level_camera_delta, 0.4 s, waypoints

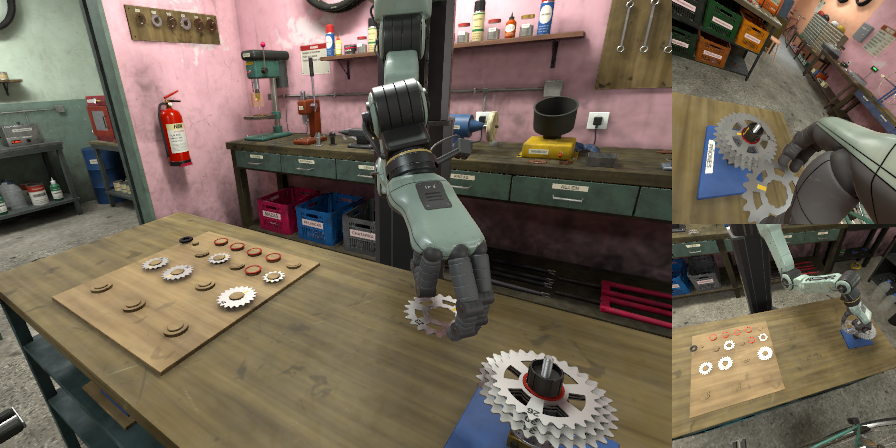R 124 272 394, -2 100 0, 23 0 -97, 70, tips 20 13 149, 30 101 150, 8 104 150, -14 52 67. Base. Camera 450, -2 37 93, 100 5 0

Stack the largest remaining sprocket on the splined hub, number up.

R591490429500457499485t500506500i500500500m500495499r500499501 B500500500
